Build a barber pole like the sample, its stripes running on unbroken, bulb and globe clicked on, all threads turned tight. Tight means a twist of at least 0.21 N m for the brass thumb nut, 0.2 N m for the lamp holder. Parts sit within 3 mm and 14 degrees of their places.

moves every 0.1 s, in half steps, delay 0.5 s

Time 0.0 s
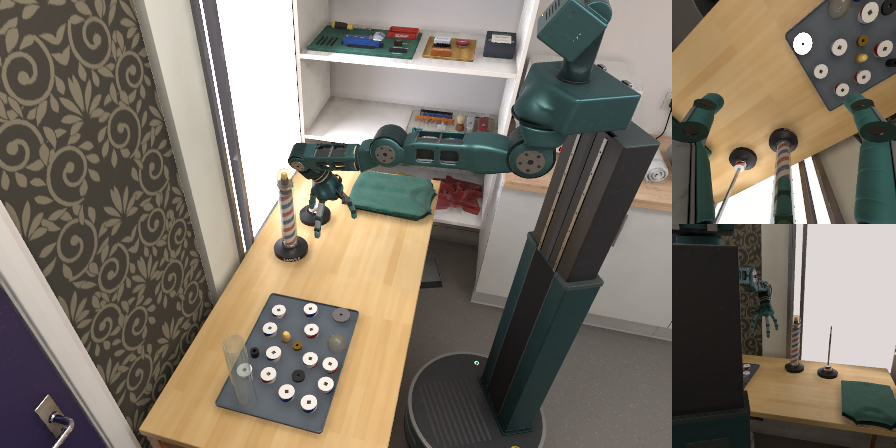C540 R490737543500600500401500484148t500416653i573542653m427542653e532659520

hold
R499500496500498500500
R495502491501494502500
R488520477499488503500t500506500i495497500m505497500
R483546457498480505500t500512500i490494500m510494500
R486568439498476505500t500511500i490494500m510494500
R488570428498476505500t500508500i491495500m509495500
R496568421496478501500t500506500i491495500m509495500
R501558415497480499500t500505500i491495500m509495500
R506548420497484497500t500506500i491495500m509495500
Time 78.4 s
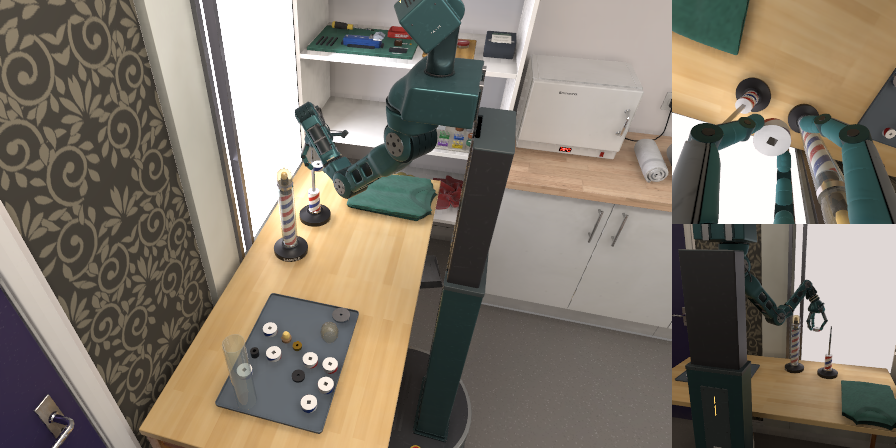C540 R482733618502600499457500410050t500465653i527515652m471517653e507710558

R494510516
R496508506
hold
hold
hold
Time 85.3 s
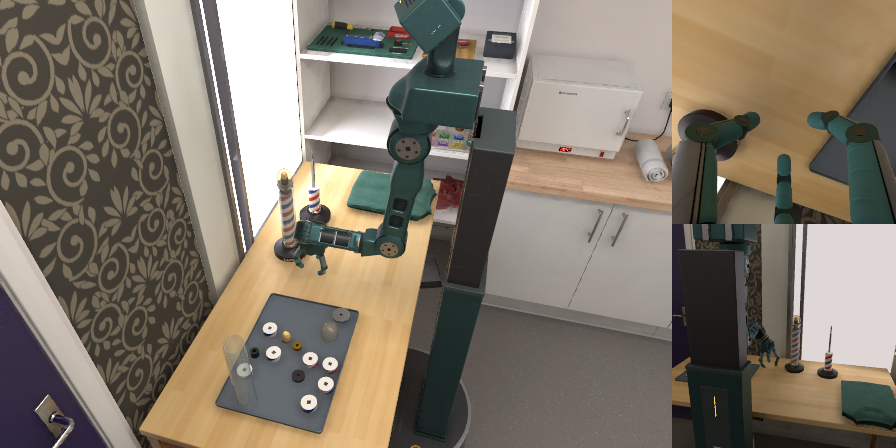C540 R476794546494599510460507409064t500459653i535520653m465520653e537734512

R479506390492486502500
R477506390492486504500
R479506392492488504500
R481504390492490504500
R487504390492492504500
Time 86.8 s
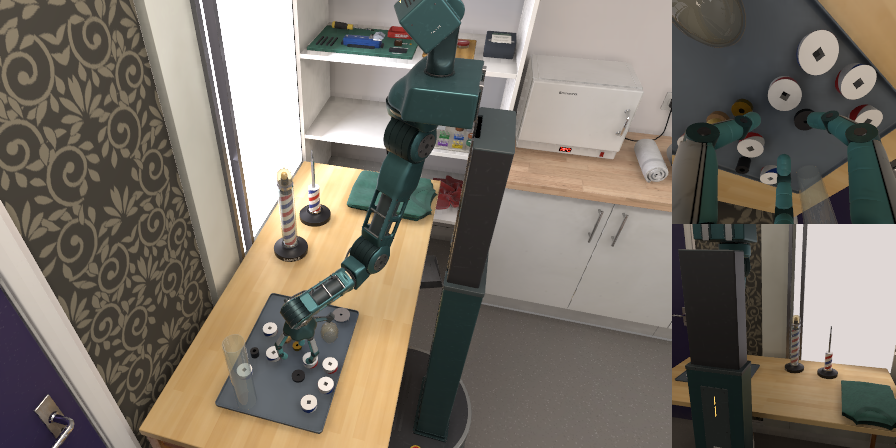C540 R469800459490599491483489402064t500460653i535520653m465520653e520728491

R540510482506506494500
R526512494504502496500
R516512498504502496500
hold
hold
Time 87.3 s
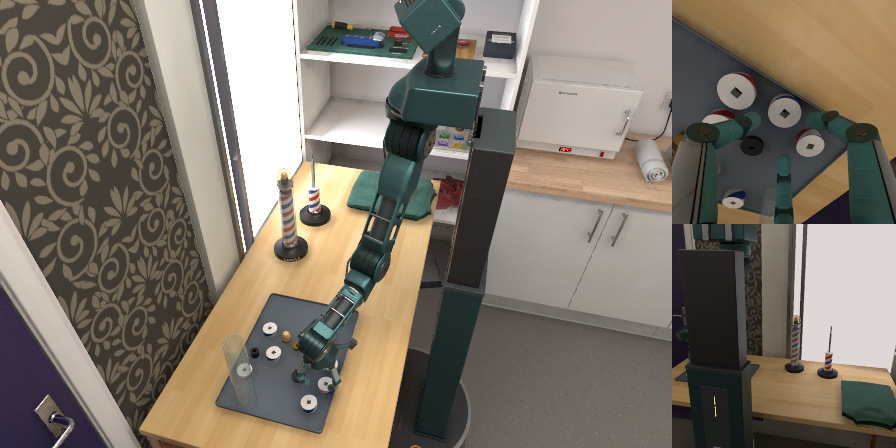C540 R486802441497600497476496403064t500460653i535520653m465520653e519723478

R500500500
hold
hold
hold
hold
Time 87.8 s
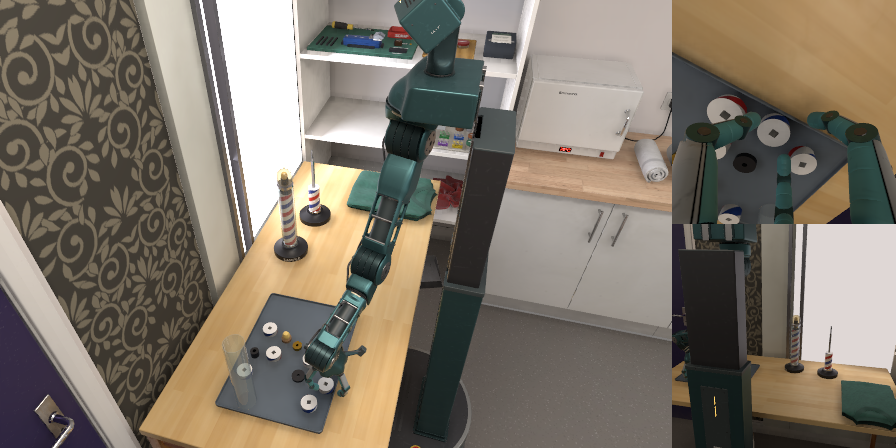C540 R492805439500600500473500404064t500460653i535520653m465520653e519721473

R498508500498498500500
R498516498
R498522498
R498526500
R500522500
R500514500t500504500i497498500m503498500
Rt500506500i495497500m505497500
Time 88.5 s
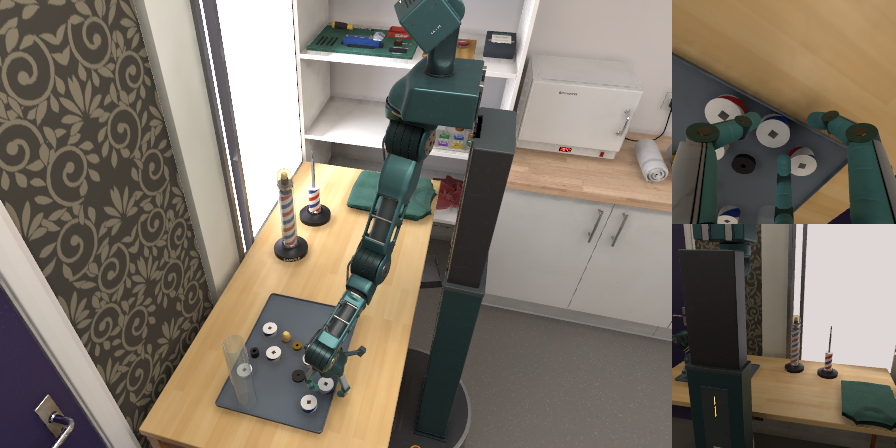C540 R492806439500600500474500403064t500460653i535520653m465520653e519721473

Rt500502499i499499499m502499499
R500500500t500509498i489494497m511494497
Rt500501500i498499500m502499500
Rt500501500i499499500m501499500
Rt500506498i495497498m508495497
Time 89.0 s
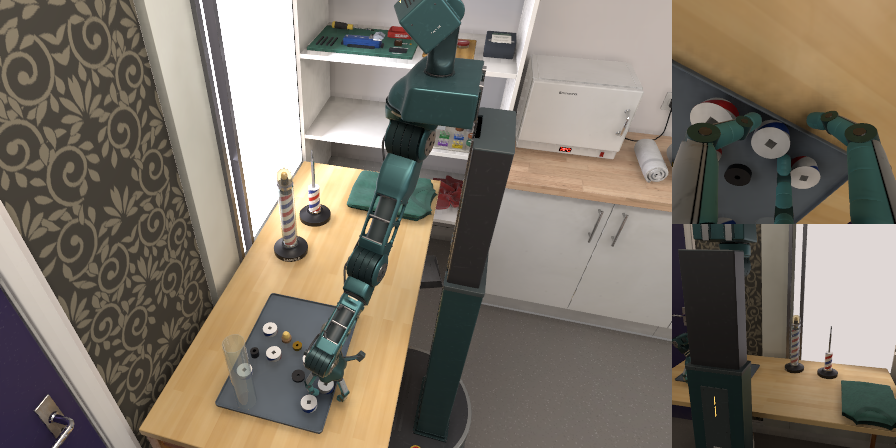C540 R491811439500600500474500403060t500462653i533519653m466519653e517718470

Rt500509497i491495496m511494496
R500494500t500506498i495497498m507496498
R496484502t500505499i500500501m506497499
R478470516t500503500i504502502m504497500
R458462532i504502502m504498500
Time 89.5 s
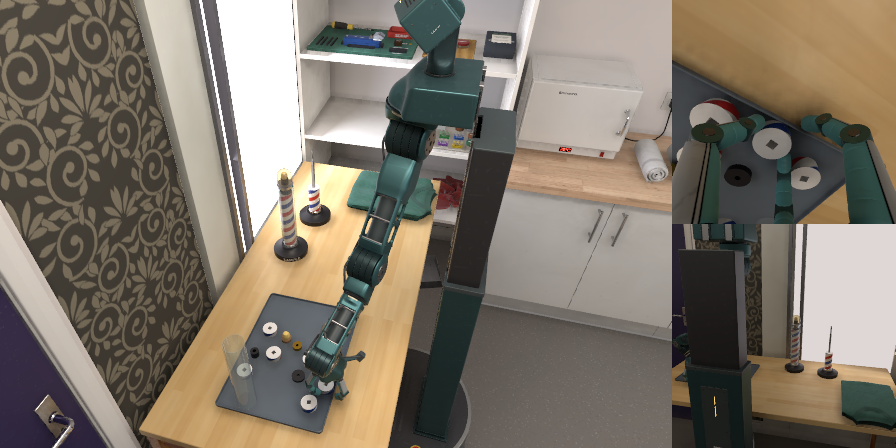C540 R491811439500600500474500403051t500466652i528516652m470517652e517718469

R436464548500498500500t500502499i504502501m503498499
R420470557t500502499
R414474565m502499499
R416472567t500502500i502501501
R420470571
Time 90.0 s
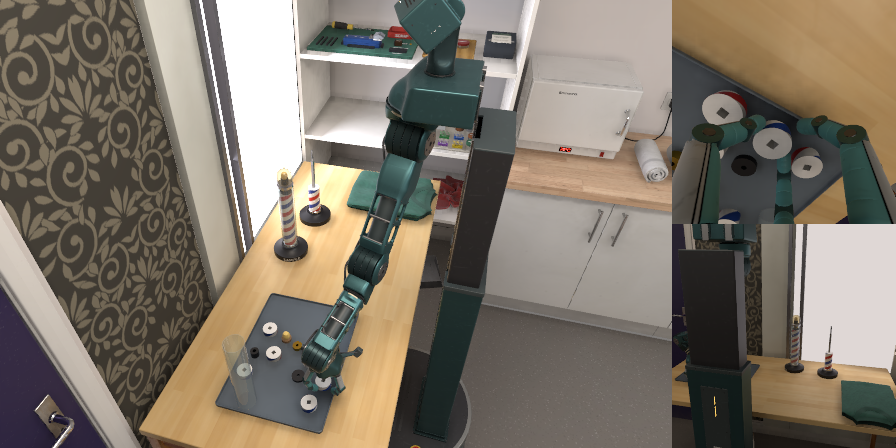C540 R488807441500600499474499403047t500466652i523514651m470517652e517720472

R424468571t500501500
R428466574502500500500m502499500
R429464576
R431462578
R435460580
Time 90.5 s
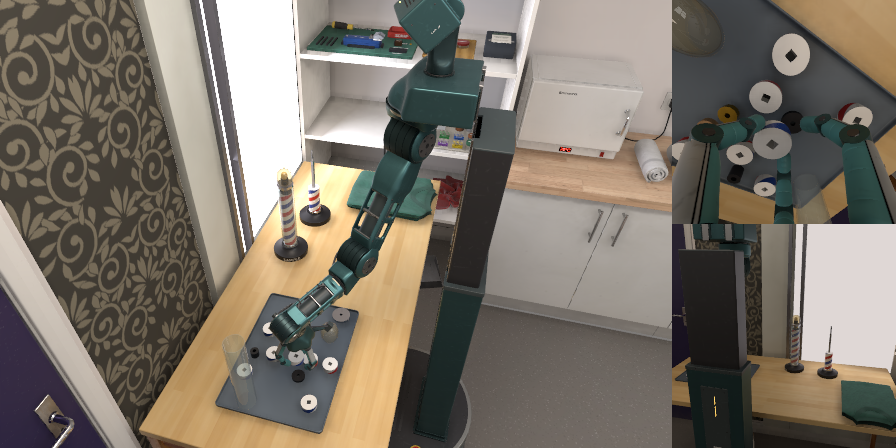C540 R467799457501600499475499403050t500466652i527516652m470517652e511722481

R441456584
R445454584
R449450586502502500500
R453450586
R457448588
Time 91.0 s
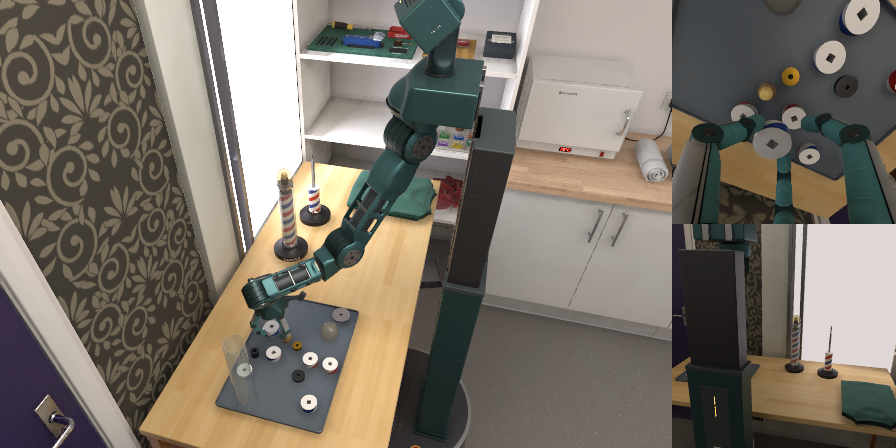C540 R448789477501600500475500403051t500466653i527516652m470517653e502720489

R461448588502500498500
R465444590
R469442590
R473440588
R477440588502502500500
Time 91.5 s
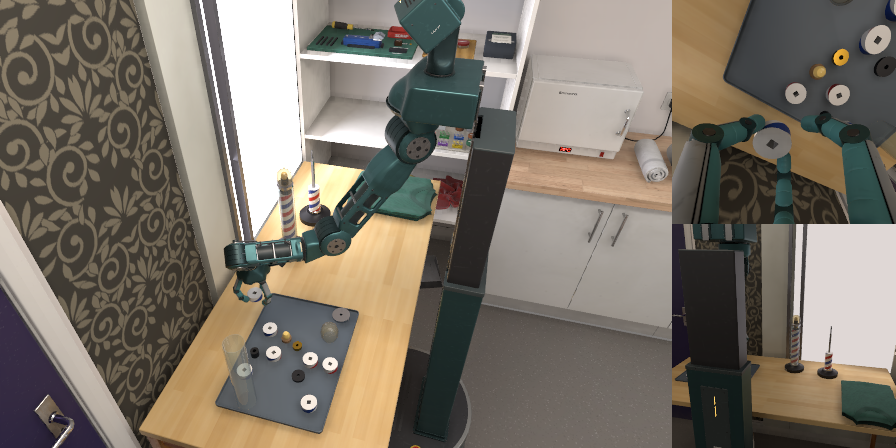C540 R434776500501600500474500403051t500466653i528516652m470517653e494717498

R483436588
R487434588
R489434588
R493432588
R499432586502500498500
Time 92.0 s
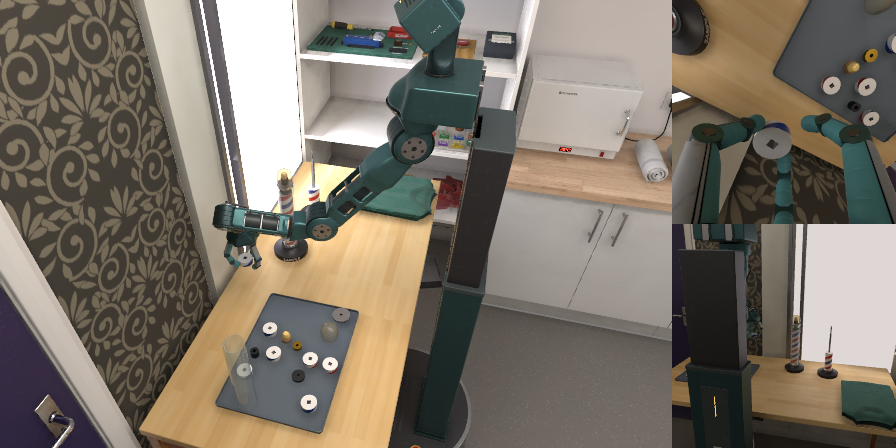C540 R426761524502600500474501403051t500466653i528516652m470517653e486712508

R503432586
R507434588500500500500
R511434588
R517438588
R523440590
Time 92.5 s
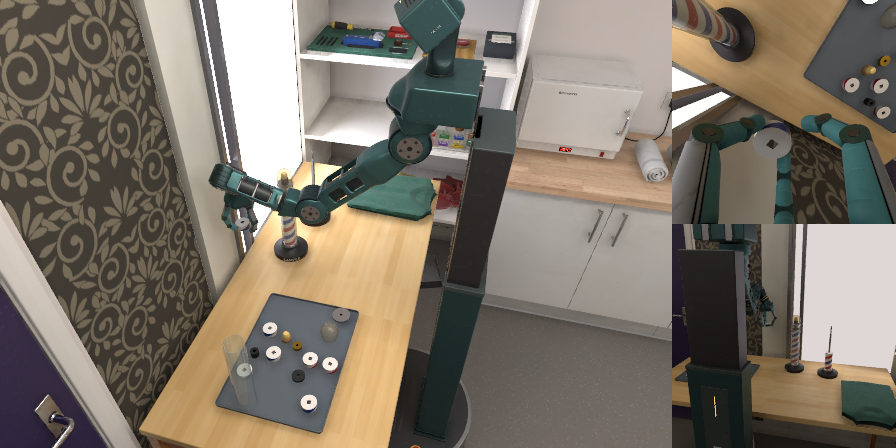C540 R423743548502600501473501404051t500466653i528516652m470517653e480706519

R529446592
R533450592
R539458592500498500500
R545464592
R553472592502500500500
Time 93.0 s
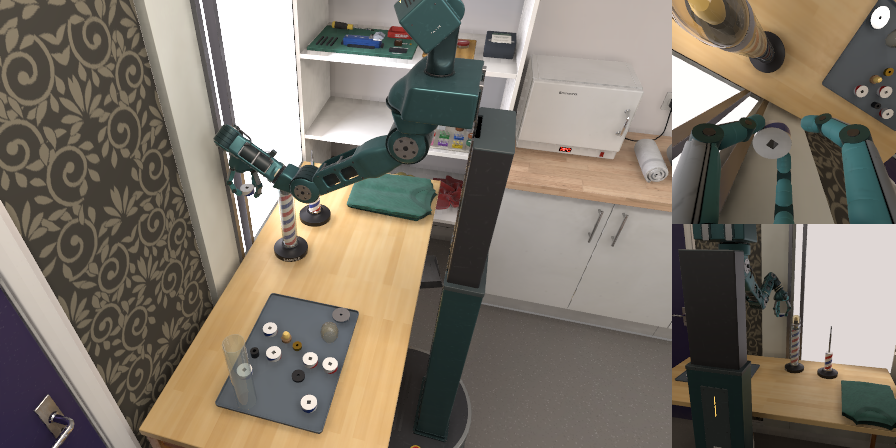C540 R426726571503600501473501404051t500466653i528516652m470517653e477698533

R557482592
R561492592
R565500588
R569508584500502502500
R571516582
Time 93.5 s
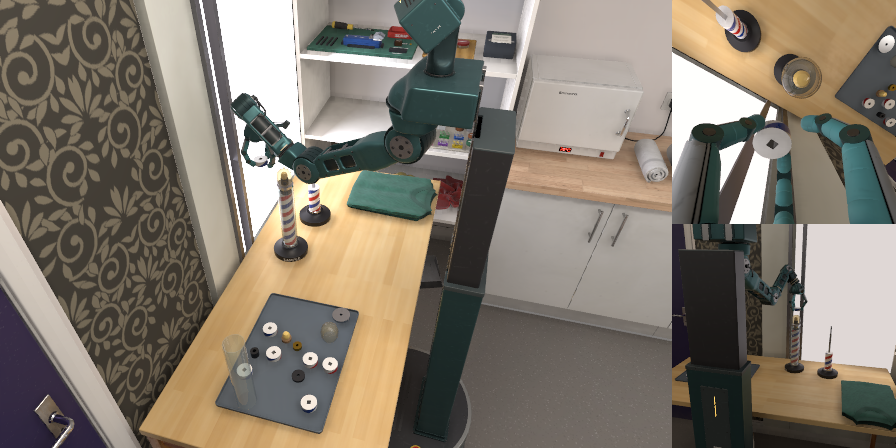C540 R437715596503600500474501403051t500466653i528516652m470517653e479691548

R575522579500502502500
R576528573
R574534564500504502500
R566538554
R550534538502502502500
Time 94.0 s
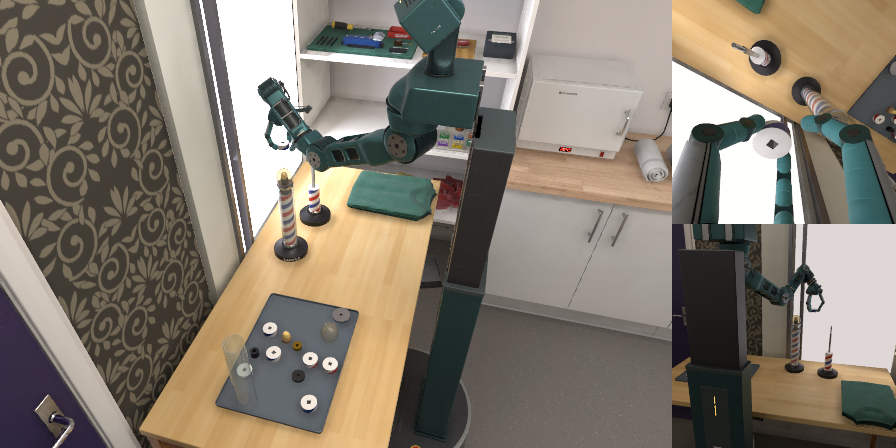C540 R454714619502600500473501404051t500466653i528516652m470517653e488690561

R532528524502502502500
R518524512
R510520504
R504512502
hold
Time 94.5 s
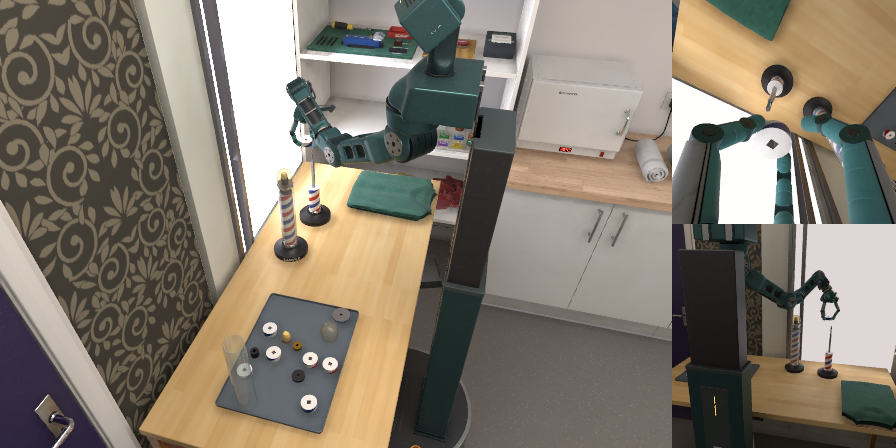C540 R473723637501600500471500404051t500466653i528516652m470517653e500693571

R500500500
hold
hold
hold
hold
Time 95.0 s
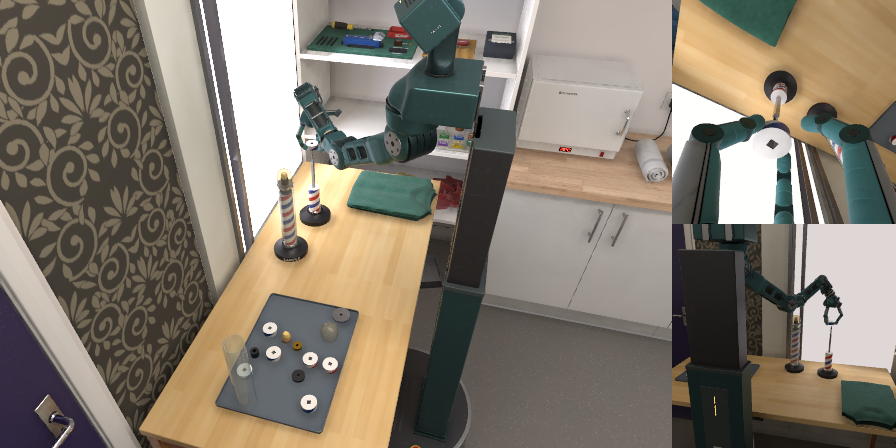C540 R477728640500600500470500404051t500466653i528516652m470517653e504695571

R498508500498498500500
R498516500496498502500
R498520502
R500526500
R500538500
R500548500
R500548500
R500546500
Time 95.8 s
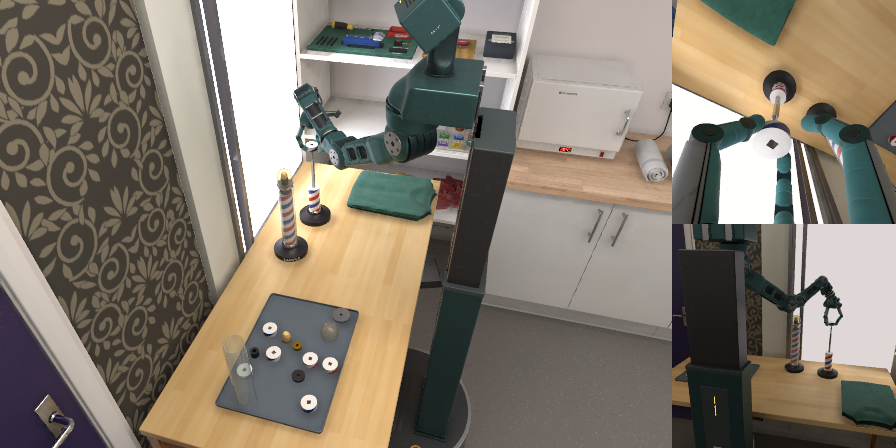C540 R476729639500600499471499404051t500466653i528516652m470517653e505695571

R500540500
R500534500502500502500
R502528498510500508500
R504524496518500516500
R504522494524500522500
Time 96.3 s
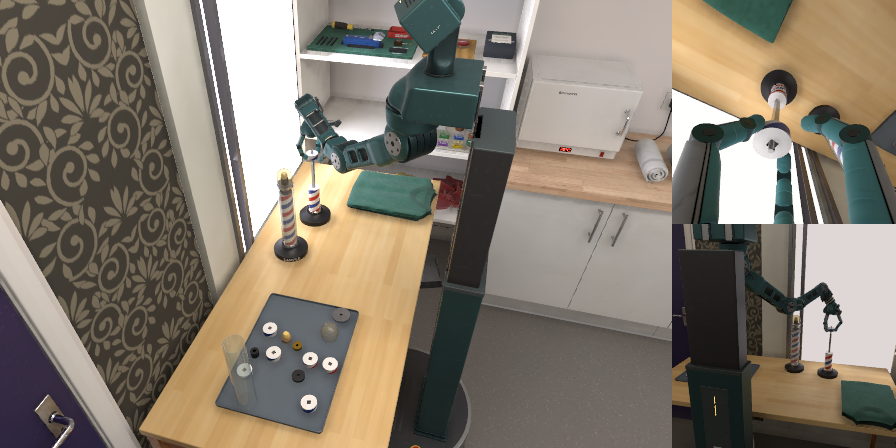C540 R476740640499600498471498404051t500466653i528516652m470517653e506698570

R504524496528500526500
R502526496528500526500
R502526496528500524500
R502526498522500520500
R502530498514500514500
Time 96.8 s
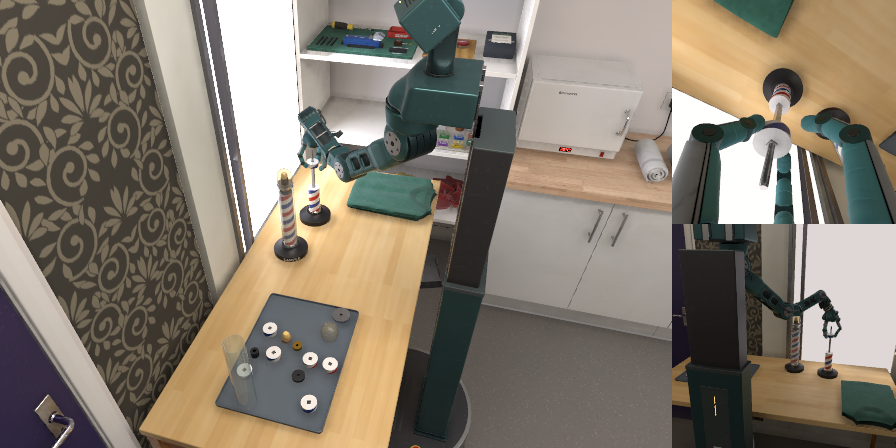C540 R476749640493600505471503404051t500466653i528516652m470517653e509705565

R500550500
R500574500502500502500
R500580500
R500570498
R500548500
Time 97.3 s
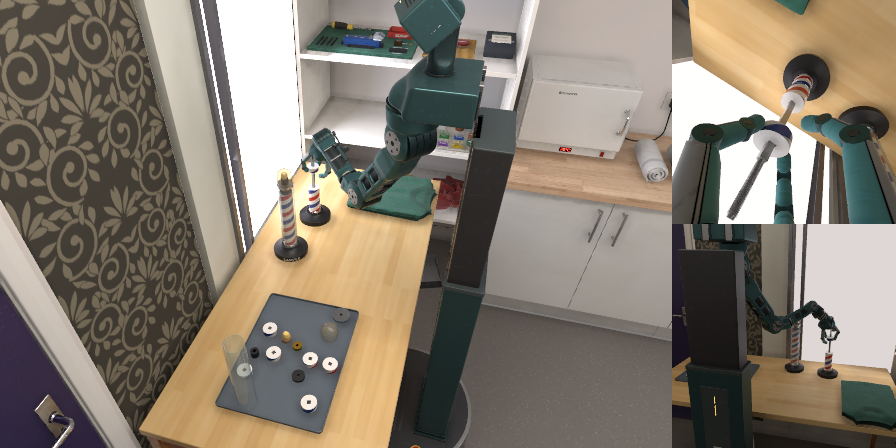C540 R476755639472592528469519407051t500466653i528516652m470517653e519720551

R500528500t500501500m501499500
R500510500m501500500
Rt500499500m499500500
R500500500i501501500m499501500
Rt500498500i502501500m498501500
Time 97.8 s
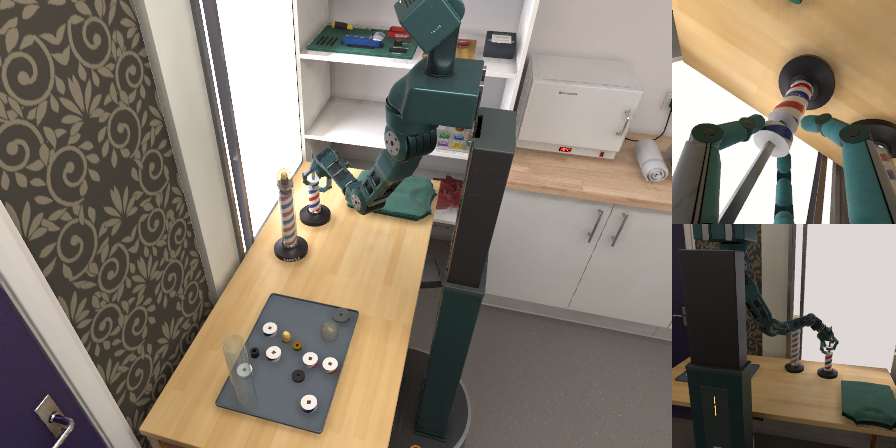C540 R476772639469590530468520407051t500466653i528516652m470517653e522722548

Rt500497500i503502500m498501500
Rt500495500i506504500m496502500
hold
Rt500498500
R502500498
R508502488496504502500
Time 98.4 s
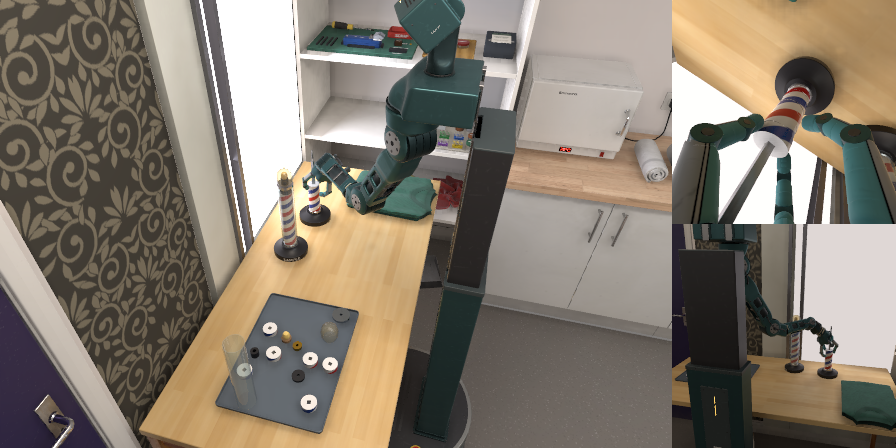C540 R476776639469590531468521407054t500464653i529517652m468518653e521722548

R516508474490512504500
R524524450480526510500
R528540428470540516500
R523546412464548520500
R513546404464552520500
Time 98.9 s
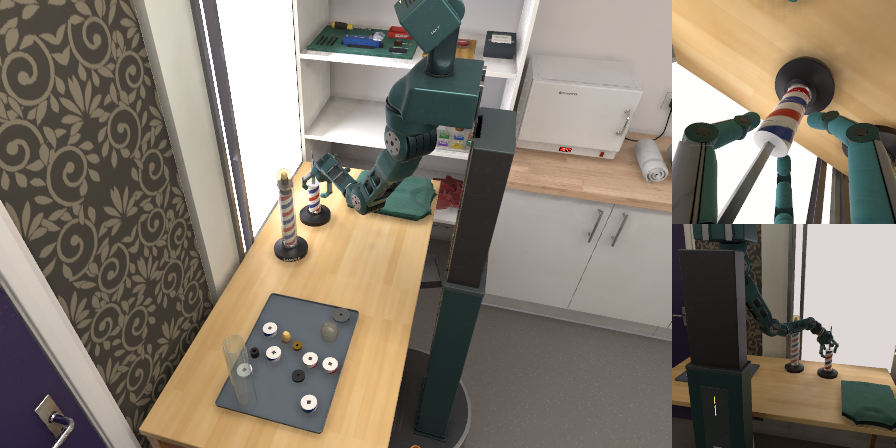C540 R477776639469590531468520408064t500459653i534520652m465520653e521722548

R501544400466552518500
R491538396468550516500
R483532396472546516500
R477526396476542512500
R471520394478538510500
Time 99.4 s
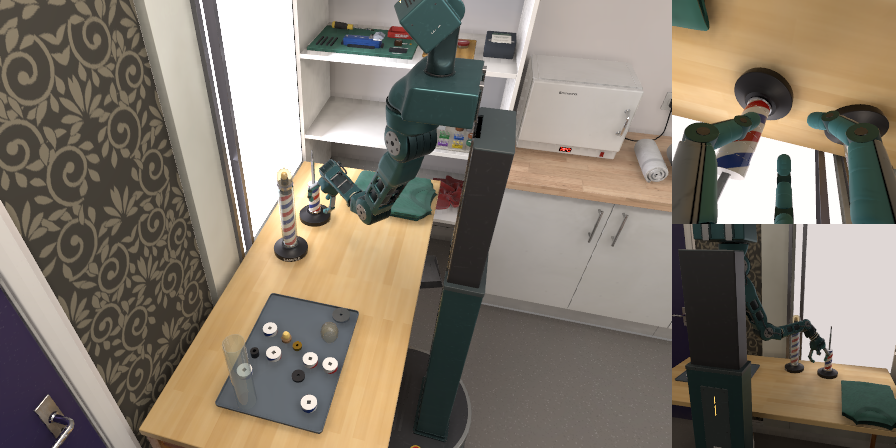C540 R482784622465592519439494421064t500459653i535520652m465520653e525726541

R469516394480534510500
R469512394482530508500
R471508394484526506500
R473506392486524504500
R475506390488524504500
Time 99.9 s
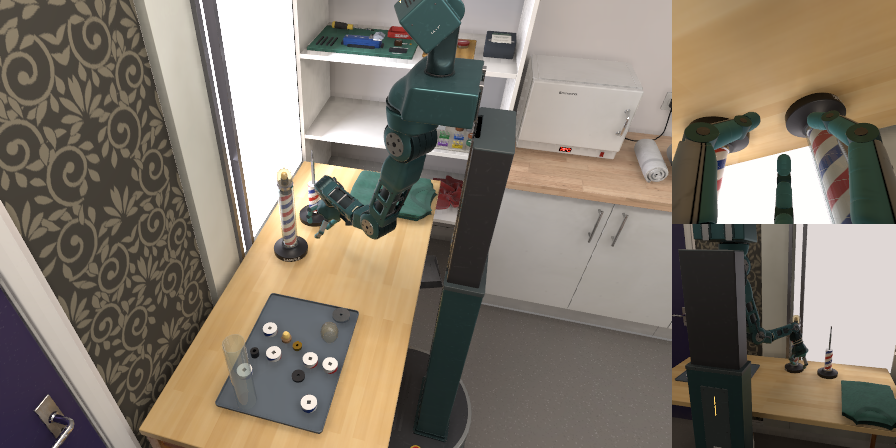C540 R479793594460591513415468458064t500459653i535520652m465520653e528730530

R479504390488522502500
R481502390488518502500
R483502390488516502500
R487502390490516500500
R487500388490516500500
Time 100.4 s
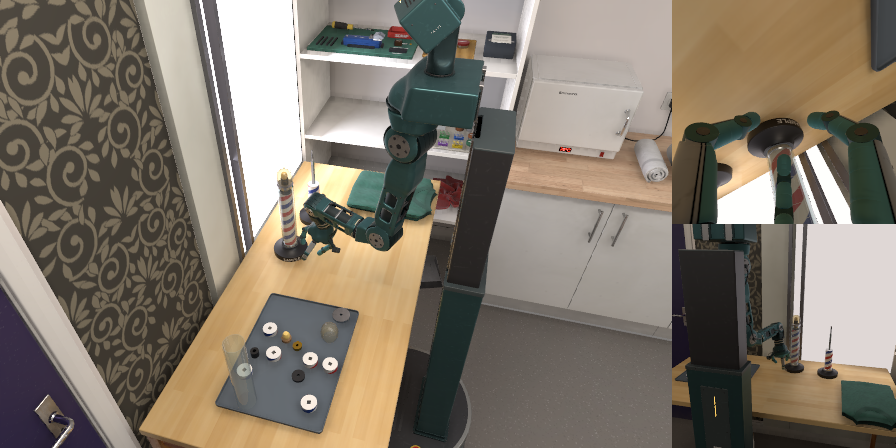C540 R471796565458590512409460487064t500459653i535520652m465520653e532733519

R489500388488516500500
R487502390488514500500
R487502388488514500500
R485502388488516500500
R485504388486516498500
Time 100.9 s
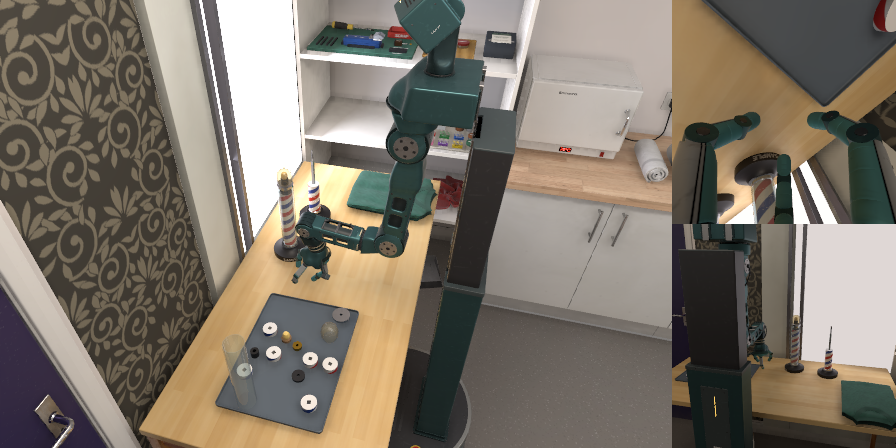C540 R467796536460591511409459507064t500459653i535520652m465520653e537734513

R487504388486516496500
R487504386484518496500
R491504388484520496500
R493504388484520494500
R497506386486522490500
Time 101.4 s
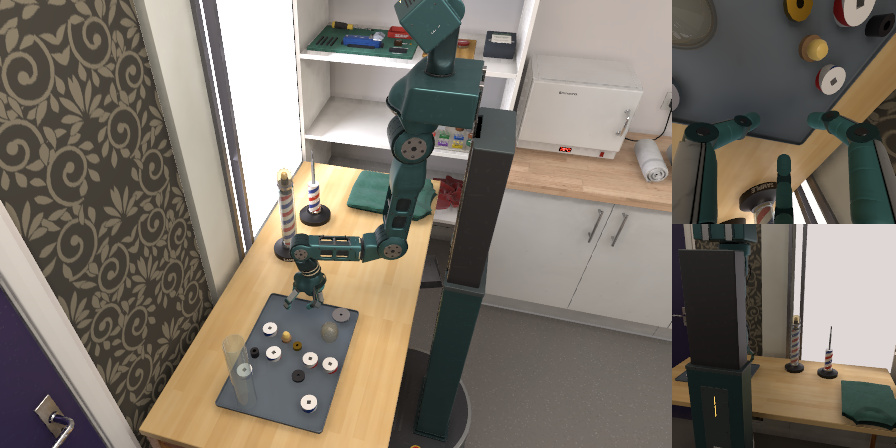C540 R465797506463592509411462524064t500459653i535520652m465520653e537733511

R501506386486526488500
R505506386486530486500
R509506386486532486500
R515506388488536482500
R519506390490538480500
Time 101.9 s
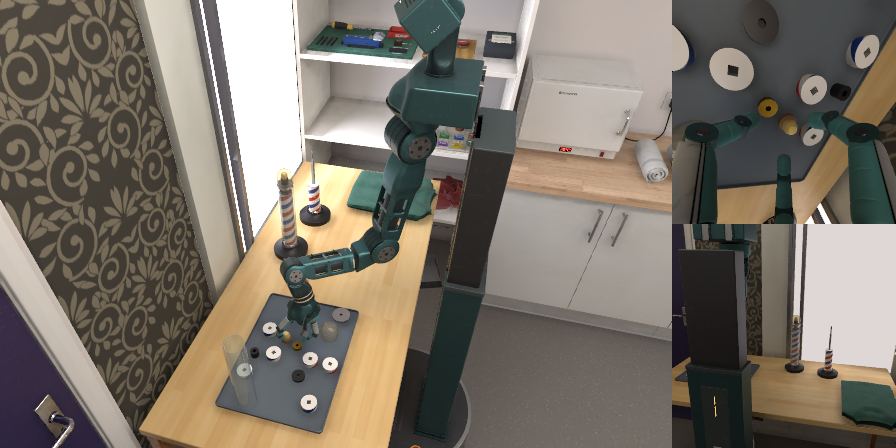C540 R463798477469595504415471544064t500459653i535520652m465520653e529732506

R519508398490540480500
R519510410492538482500
R514510434494530486500
R510510456496520490500
R506512474498512494500
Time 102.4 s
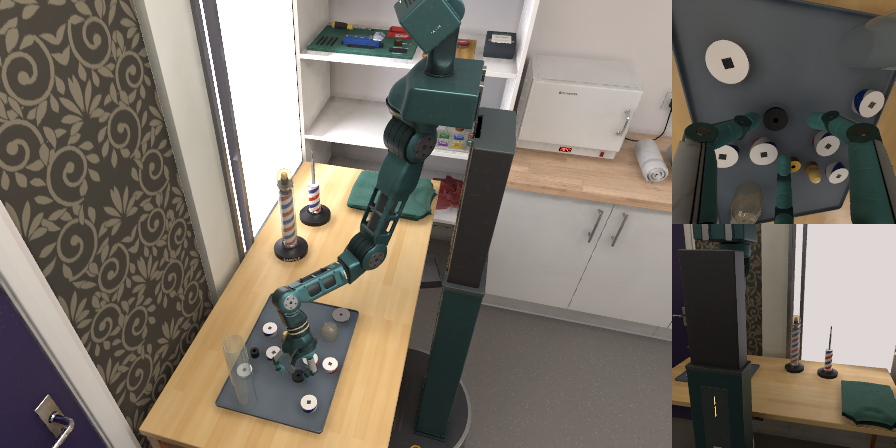C540 R467800447485599502429487569064t500459653i535520652m465520653e518729495

R502512486498508496500
R502508494
R500502498
hold
hold
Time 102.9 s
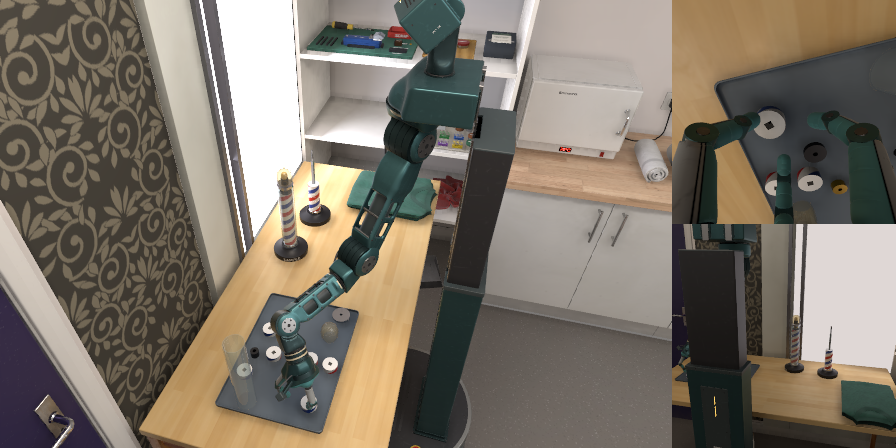C540 R472803429499600501449499586064t500459653i535520652m465520653e511723484

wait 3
R498508500
R498516500
R498524500
R498528500
R498522498
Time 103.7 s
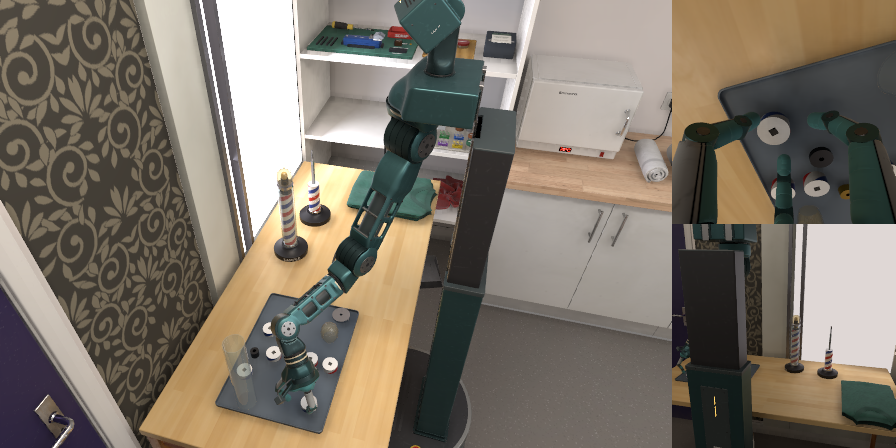C540 R473805428500600500451500587064t500459653i535520652m465520653e510722483

R500514500t500503500i498499500m503498500
R502506500500498502500t500506500i496498500m505497500
Ri496498500
R500500500t500505499i494497499m506496498
Rt500513496i484491495m517490494
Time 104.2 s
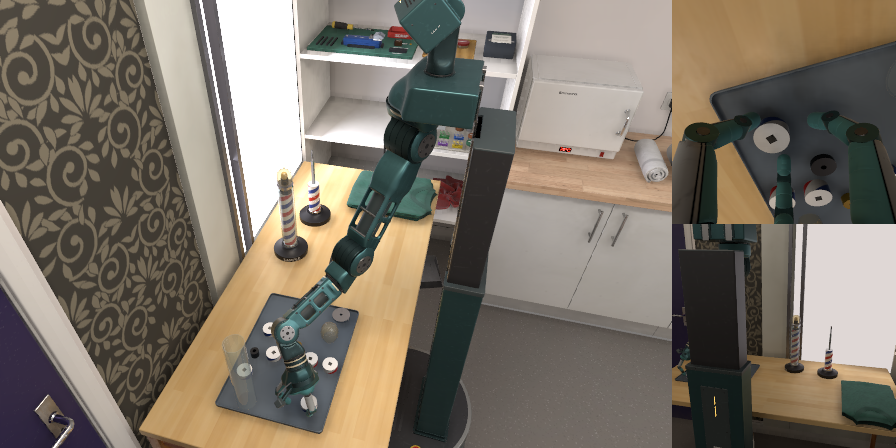C540 R472809428500600500451500587064t500459653i535520652m465520653e507720480

Rt500501500i499500500m501499500
hold
hold
R500492500
R500482502
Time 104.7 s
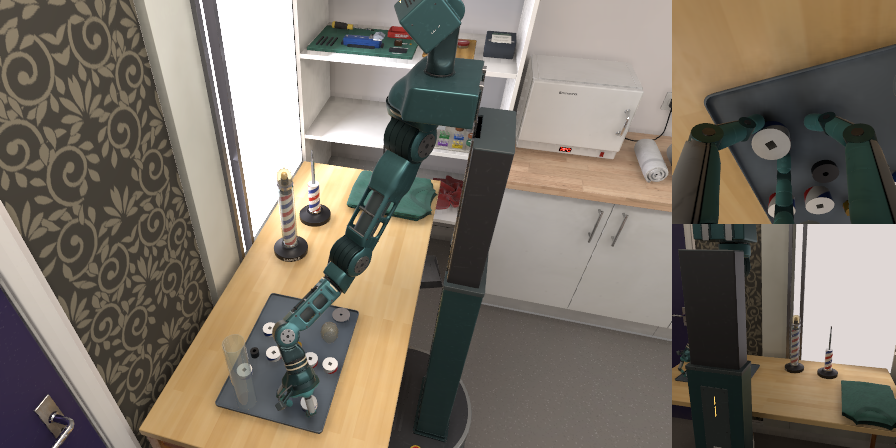C540 R472811428500600500450500587053t500465653i530517652m470518653e506718479

R496466516500492502500
R488454536500482506500
R478456568502470512500
R467466592502458516500
R461474604504452518500m501499499
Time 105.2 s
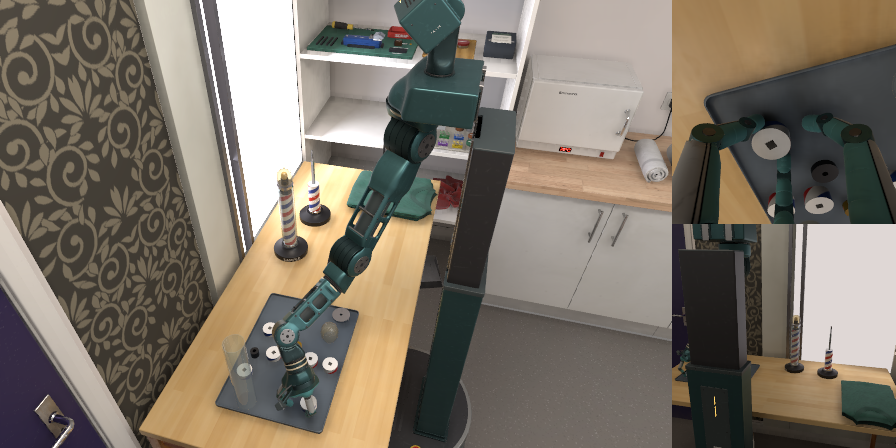C540 R472811428500600500450500587052t500465653i529517652m470517653e506719480

R459480606504450518500t500502499
R459482606504450518500
R459484606504452520500
R459484606506456520500
R457484604508458520500
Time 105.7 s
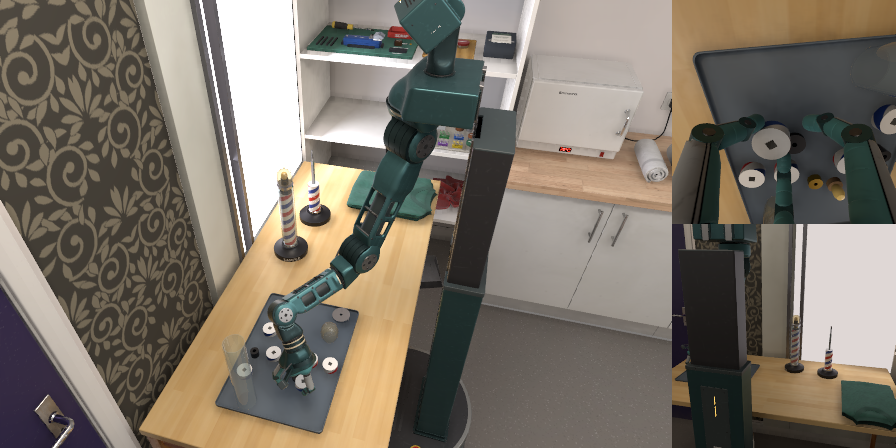C540 R467801441491600500433495574053t500465653i529517652m470517653e513725490

R455484604508458518500
R455482602508460518500m502499500
R455480600510462518500
R455478600512462518500m503498499
R455474602514462516500
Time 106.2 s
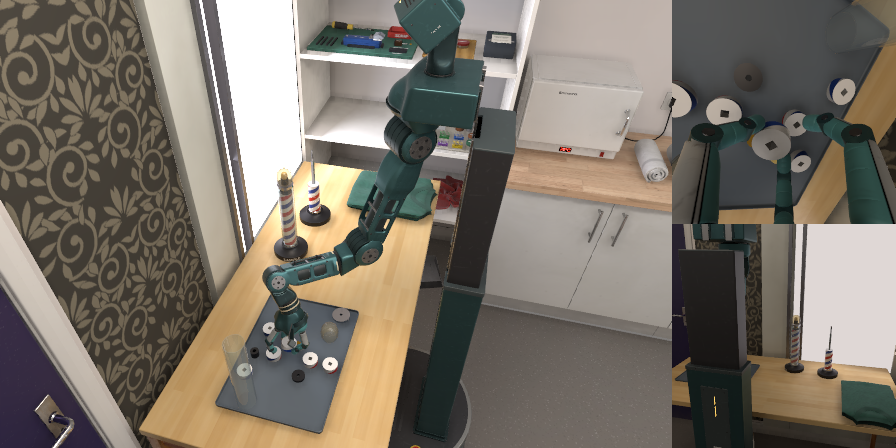C540 R456796468475597495410479539052t500466652i529517652m469518652e516729501

R455468602514462514500
R457464600516462512500
R459458600518462510500t500502500
R461452598518462508500
R463446596516462506500m502499500
